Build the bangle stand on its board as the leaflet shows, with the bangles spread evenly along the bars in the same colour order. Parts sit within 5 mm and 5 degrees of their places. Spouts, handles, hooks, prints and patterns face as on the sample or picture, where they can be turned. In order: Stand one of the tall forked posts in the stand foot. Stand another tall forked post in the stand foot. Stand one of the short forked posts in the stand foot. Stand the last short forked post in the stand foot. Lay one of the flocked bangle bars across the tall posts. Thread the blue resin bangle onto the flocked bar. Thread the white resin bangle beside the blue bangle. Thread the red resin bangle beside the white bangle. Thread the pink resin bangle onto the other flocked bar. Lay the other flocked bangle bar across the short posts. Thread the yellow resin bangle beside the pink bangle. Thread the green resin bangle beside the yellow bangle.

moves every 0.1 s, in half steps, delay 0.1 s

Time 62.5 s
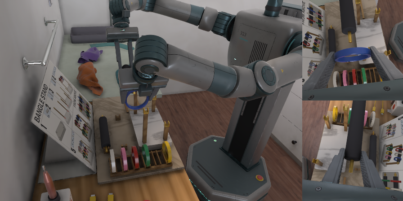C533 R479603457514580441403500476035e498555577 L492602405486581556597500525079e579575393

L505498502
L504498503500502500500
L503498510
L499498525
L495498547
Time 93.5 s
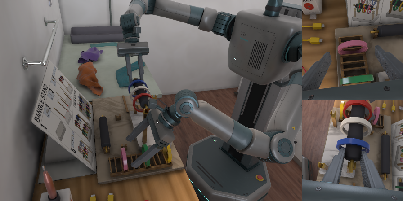C533 R490617454515580441403500476035e497559578 L488648388436577494476488596101e608631384

R502502499
R502508499
R502516499
R502518499
R502516499
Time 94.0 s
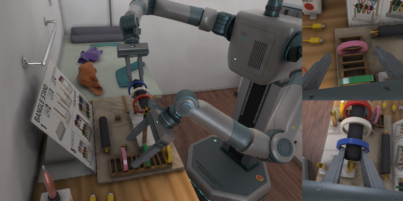C533 R490619454515580441403500476035e497560577 L488648388436577494476488596101e608631384

R503512501
R503508501
hold
hold
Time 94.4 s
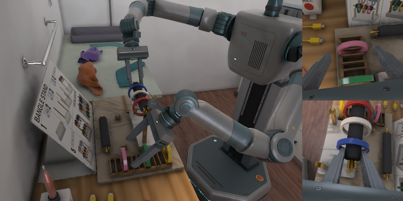C533 R489622454515580441403500476035e497561577 L488648388436577494476488596101e608631384

R503500501500500500518
hold
hold
hold
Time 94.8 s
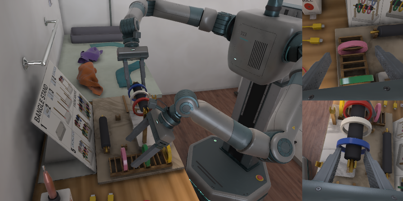C533 R489622454515580441403500476053e497561577 L488648388436577494476488596101e608631384

R503496501
R501490506
R498478514
R492460529
R482444540
